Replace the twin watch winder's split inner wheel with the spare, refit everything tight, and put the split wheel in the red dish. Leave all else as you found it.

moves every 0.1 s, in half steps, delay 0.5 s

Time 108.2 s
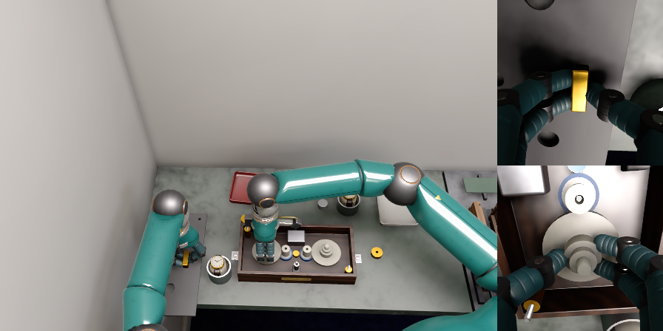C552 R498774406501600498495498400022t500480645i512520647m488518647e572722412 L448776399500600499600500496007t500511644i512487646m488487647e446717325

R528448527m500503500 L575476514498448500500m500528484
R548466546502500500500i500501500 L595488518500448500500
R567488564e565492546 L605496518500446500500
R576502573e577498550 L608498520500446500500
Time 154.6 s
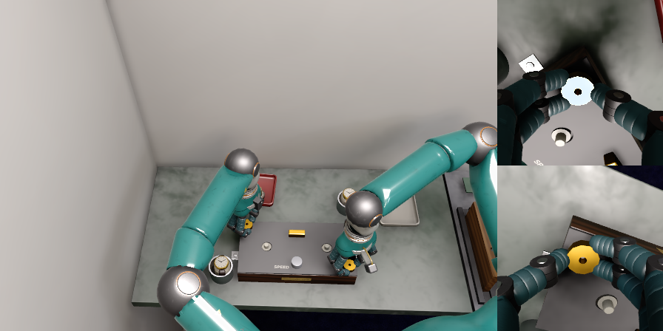C552 R546768390500600500403500476016t500483644i512516646m488516646e611707427 L487768418501600499567500574016t500517644i512483646m488485645e461709348

R498498502502620498500 L498498502502622498500
R498498502500622500500 L500498502502622500500
R498498502500622500500e504472483 L500498502502622500500e498504502
R500498502500622498500 L500500502500622500500
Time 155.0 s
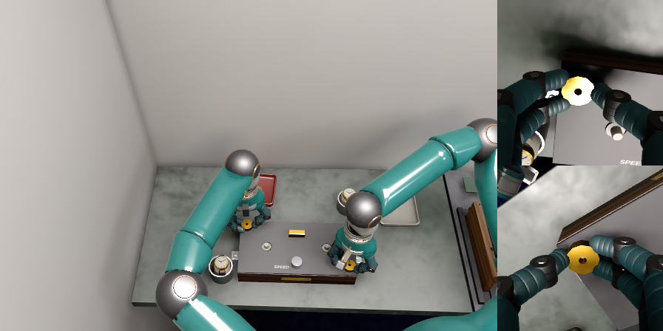C552 R546768389500600499428500569016t500483644i512516646m488516646e612700424 L486768417500600500598500483016t500517644i512483646m488485645e460713348

R500498502500614498500 L502498502500616500500
R500498502500572500500 L502498502500574500500t500468482i500530485m500523489
R502498502500526500500 L504498501500528498500t500473486i500526488m500519491
Lt500471484i500528487m500521490
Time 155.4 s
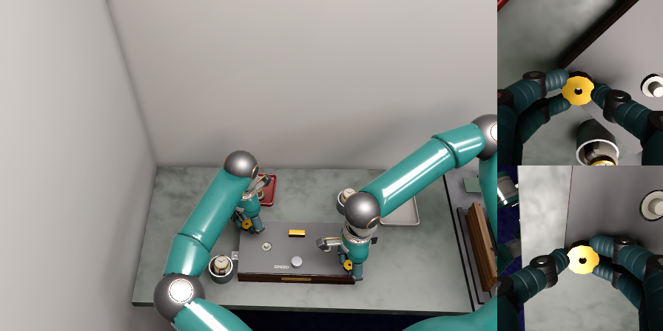C552 R546768389500600500508500600016t500483644i512516646m488516646e612694420 L486768417500600500548500412016t500517644i512483646m488485645e459715347

R502498502500500500500 Lt500468481i500531484m500524488
Rt500527486i500478491m500478491 L504498499t500473486i500525489m500519491
Rt500510496i500492497m500492497 Lt500490496i500509497m500507497
Rt500499500i500501500m500501500 L504498499500498500500t500501500i500499500m500499500
